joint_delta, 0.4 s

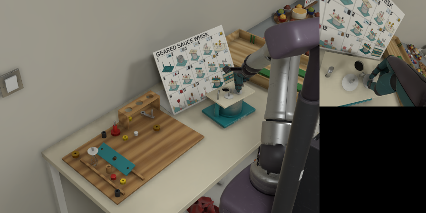R joints 55 42 12 91 -10 10 -2, 501 -416 133, 1 -2 -100, 79 -61 2, 0, tips 15 38 124, 16 57 125, 7 44 67, -10 42 59, -22 41 53. Torso joints 718. Base. Camera -365 906 1248, 57 -55 -62, -70 -71 -1

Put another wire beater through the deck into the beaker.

R504488505500502512498505t500495500i499506500m500500500r500499501l500500500 B500500500
